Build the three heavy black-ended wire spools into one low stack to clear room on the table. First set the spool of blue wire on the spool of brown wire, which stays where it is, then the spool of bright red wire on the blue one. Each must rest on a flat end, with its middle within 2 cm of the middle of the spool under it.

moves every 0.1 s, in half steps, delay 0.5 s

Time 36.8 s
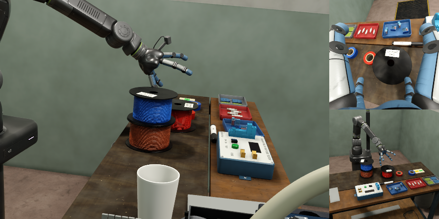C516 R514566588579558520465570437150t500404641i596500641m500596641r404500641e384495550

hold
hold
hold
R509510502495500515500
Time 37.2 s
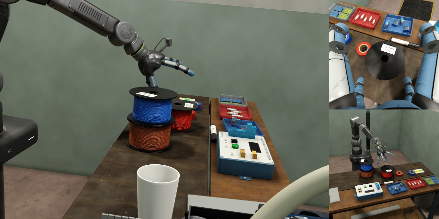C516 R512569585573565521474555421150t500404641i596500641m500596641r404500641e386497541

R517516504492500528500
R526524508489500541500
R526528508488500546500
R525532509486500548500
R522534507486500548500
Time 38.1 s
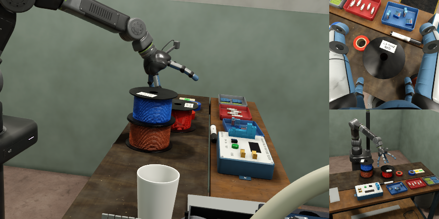C516 R514572585563575519469546417150t500404641i596500641m500596641r404500641e396502536

R511538504486500546500
R509536502487500544500
R506538501488500540500
R504544501491500533500
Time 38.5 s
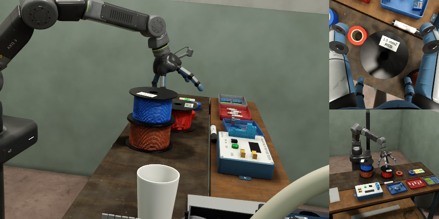C516 R517578586539591512458529414150t500404641i596500641m500596641r404500641e411513538

R502546500493500522500
R500542500
R500530500
R500518500
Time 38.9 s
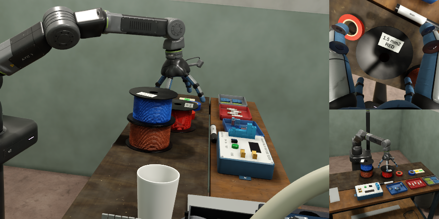C516 R519583587518598506453514413150t500404641i596500641m500596641r404500641e425528548

hold
Rt500501500i497500501m500498501r503500501
Rt500507504i492500505m500492504r509500505
Rt500512506i487500506m500487506r513500506
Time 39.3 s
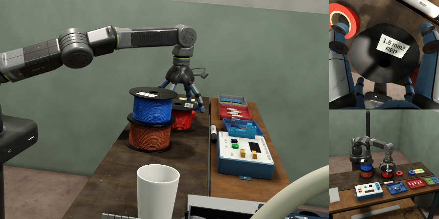C516 R519589587501600501452502412150t500404641i596500641m500596641r404500641e432543559

Ri488500504m500488504r512500504
Rt500508502i488500502m500490502r511500502
Rt500502500i498500501m500497501r502500501
Rt500509502i475500506m500475506r524500506
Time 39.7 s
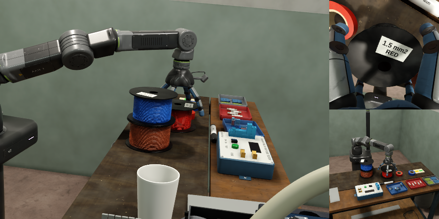C516 R519592587500600500452500412150t500404641i595500641m500596641r404500641e433543558

Rt500524505i451500505m500450504r549500504
Rt500537504i433500498m500435497r566500497
Rt500536504i438501497m500441497r561499497
Rm500446497
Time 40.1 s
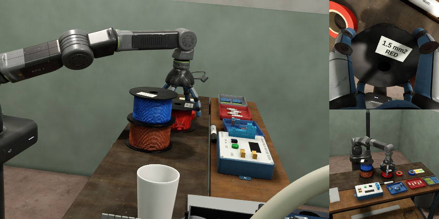C516 R519592587500600500452500412150t500416646i584500646m500584646r417500646e433543558

R500506500498500502500t500534504
Ri442499498m501447498
hold
Ri442498498m502447498r557499498
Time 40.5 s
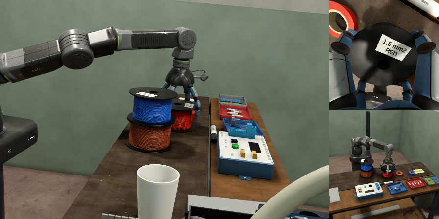C516 R519591587501600500452501412138t500419647i577499647m500573648r425500647e432543558

R498508500
hold
Ri442498498r557498498
hold
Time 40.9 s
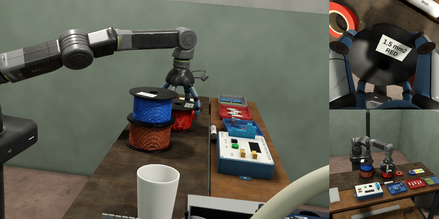C516 R519591587501600501452501412138t500419647i576500647m499573647r425499647e433543558

R496498501
R494480501t500536504i442497498r557497498
R485454499
R474420496
R461386490
R448368487500500498500
R437354483i442497498m503448498r557496497
R430352479501500496500
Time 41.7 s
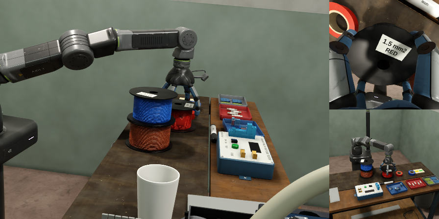C516 R519591587500600501452501412138t500418646i576498647m500572648r425498647e433543559

R427356475
R426364472e437414465
R436380471502500498500e443430476
R447398473
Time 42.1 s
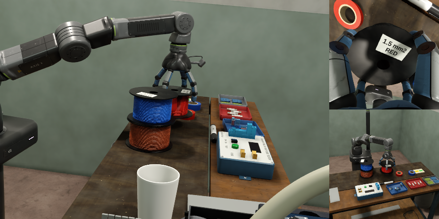C516 R513576586500600500452500412138t500418646i576498647m500572648r425498647e430537558

R463428480t500537504i442496497m502449498r556495497
R479456488
R490478494
hold
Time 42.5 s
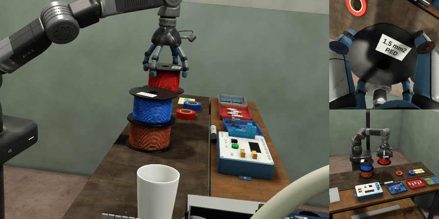C516 R503555582502600501452502412138t500418646i576497647m500572648r425498647e421522551

hold
Rt500538504m502450498r556495497
hold
R499496486500504500500
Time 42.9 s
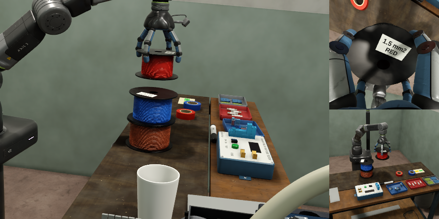C516 R497544579503600501453502412138t500418646i576497647m500572648r425497647e416516549

R499496467500506500500
R497496433500512500500m502451498r556494497
R498494402500518500500
R497496378500522500500
R497496367500524502500m502452499
R495498370500524502500
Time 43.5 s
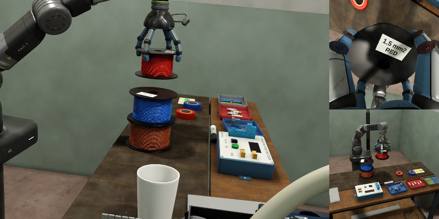C516 R497544579503600501452502412138t500418646i576496647m500572648r425497647e416516549

R497500378500522502500
R498502390500518502500
R499504404
R499510422t500539504m502453499r556493497
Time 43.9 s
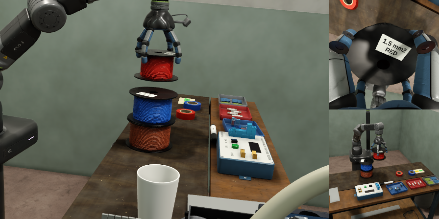C516 R497544567503600501446502416138t500418646i576496647m500571648r425497647e413513543

R499516439e490502465
R497520460
R499520476
R498514490
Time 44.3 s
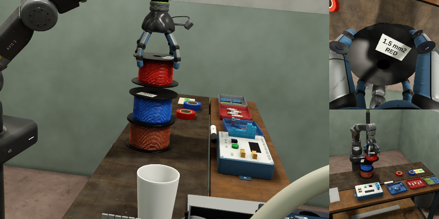C516 R497545548502600501436502423138t500418646i576496647m500571648r425497647e410512535

hold
Rm502454499
hold
hold
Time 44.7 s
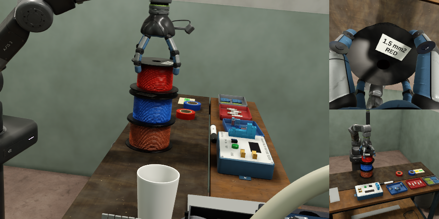C516 R497547537501600501434502425138t500418646i576496647m500571648r425496647e409513530

R500502500t500528505i458497502m502468502r540497502
R500500500t500508502i488499503m501490502r512498503
Rt500499500i500500501m500500501r500500501
Rt500499500i500500501m500500501r500500501
